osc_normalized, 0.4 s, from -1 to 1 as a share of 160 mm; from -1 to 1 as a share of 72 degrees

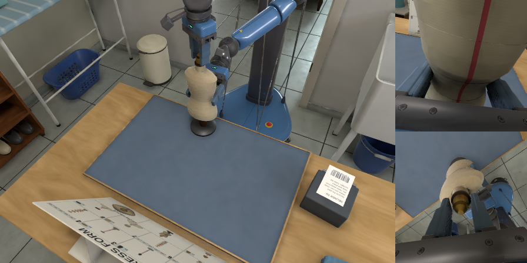R 683 7 328, 0 -1 -100, -44 -90 1, 33. L 686 6 168, 96 0 -27, 0 -100 0, 86. Base. Camera 1269 346 821, -53 -33 -78, -48 88 -5

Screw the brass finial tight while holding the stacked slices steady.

[0.004, 0.002, -0.004, 0.004, 0.001, 0.389, 0.62, 0.000, 0.000, 0.000, 0.000, 0.000, 0.000, -0.77, 0.000, 0.000, 0.000]
